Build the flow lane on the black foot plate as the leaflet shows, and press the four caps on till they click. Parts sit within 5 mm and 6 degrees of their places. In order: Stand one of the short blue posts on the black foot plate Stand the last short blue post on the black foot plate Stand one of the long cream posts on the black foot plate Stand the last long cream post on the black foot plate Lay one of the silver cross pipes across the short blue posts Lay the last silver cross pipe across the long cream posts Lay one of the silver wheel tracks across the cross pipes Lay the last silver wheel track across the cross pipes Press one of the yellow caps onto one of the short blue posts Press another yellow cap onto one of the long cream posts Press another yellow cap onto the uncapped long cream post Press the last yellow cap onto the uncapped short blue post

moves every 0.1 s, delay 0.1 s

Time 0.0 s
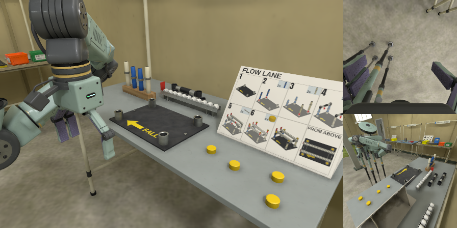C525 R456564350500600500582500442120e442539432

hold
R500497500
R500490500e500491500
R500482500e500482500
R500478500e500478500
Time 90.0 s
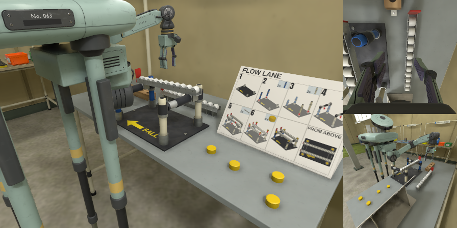C525 R496568555502600497571501570060e418536520

R506522551502500500500
R506523552503500500500
R506523551
R506523551502500501500
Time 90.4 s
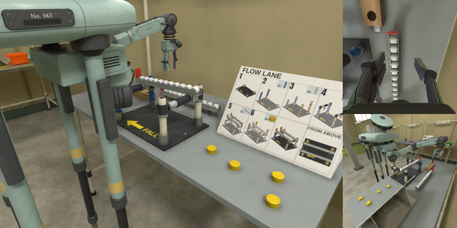C525 R498577577501600498571501570060e429541525

R506521546502500501500e533508508
R505519540
R503514531
R502510521502500501500
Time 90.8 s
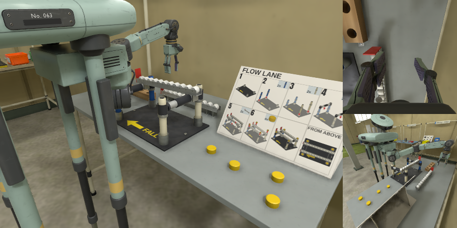C525 R500584594501600498571501570060e443545528

R501506511
R501502503
hold
hold
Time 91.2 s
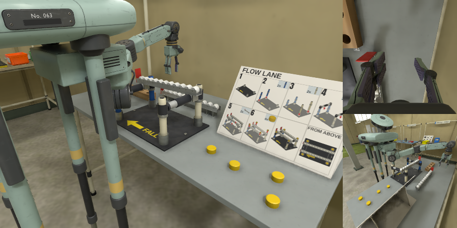C525 R500586597500600500571500570060e445546528

B499498500
B497494500
B493487500
B490481500
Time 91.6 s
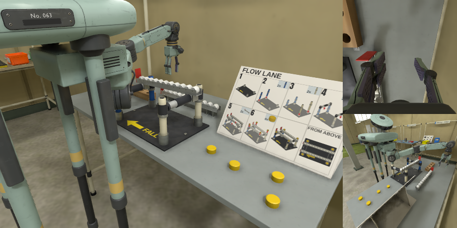C525 R501586594500600500571500570060e446546526

B487475500
B485470500
B483465500
B482462500
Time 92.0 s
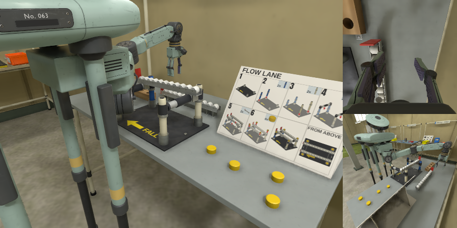C525 R505586583500600500571500570060e449546516

B480459500
B479458500
B480460500
B481461501
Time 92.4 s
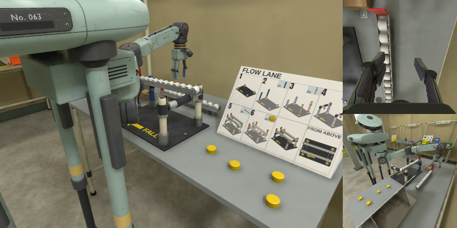C525 R513586562500600500571500570060e458546494

B482463501
B483466500
B485470500
B488476500
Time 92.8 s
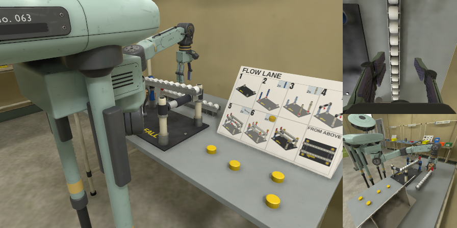C525 R518586546500600500571500570060e463546478

B491482500
B494488500
hold
hold
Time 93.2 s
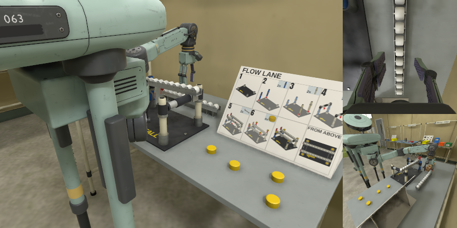C525 R520586540500600500571500570060e465546472

hold
hold
hold
hold
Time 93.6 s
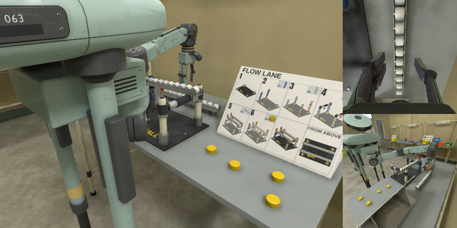C525 R520586541500600500571500570060e465546473

hold
R500509499
R500519499
R500528499
R501531498
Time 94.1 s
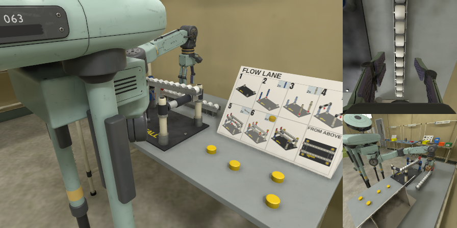C525 R520591541500600500571500570060e463549473

R501532498
R500530499e492513501
R500529499e495511502
R500526499500501500500e495513501
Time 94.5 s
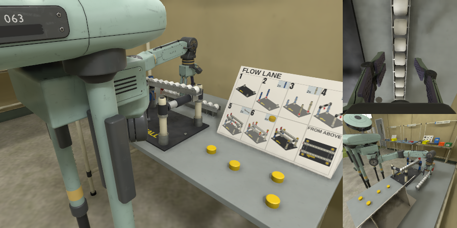C525 R520603540500600500571500570060e460554474

R500522500e497511501
R500516500
R500508500
hold
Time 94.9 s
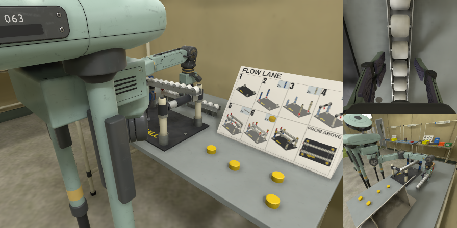C525 R521613540500600500572500569060e459559474

hold
R500500500500500500460
R500500500500500500460
R500500500500500500460
R500500500500500500460
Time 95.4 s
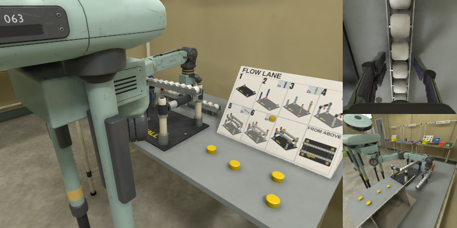C525 R521613540500600500572500569051e459559474

R500500500500500500460
R500500500500500500461
hold
hold
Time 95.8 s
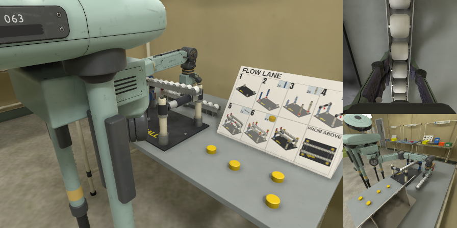C525 R521613540500600500572500570033e459559474

R499498500
R499489500
R500476500
R501461500
